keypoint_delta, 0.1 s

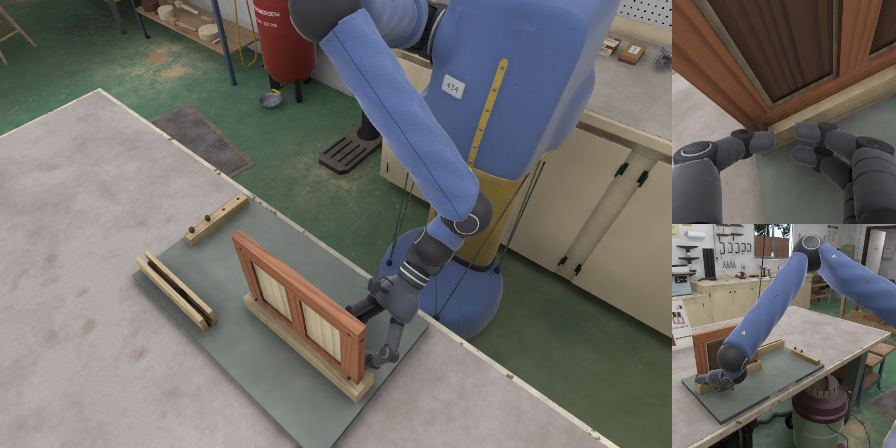R 17 826 353, -58 59 -56, -43 37 82, 18, tips 0 -21 158, 15 20 160, -15 20 160. Base. Camera 890, -2 77 64, 100 3 0

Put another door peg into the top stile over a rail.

R513487531503499495500508509t500496500i500504500m500504500 B500500500
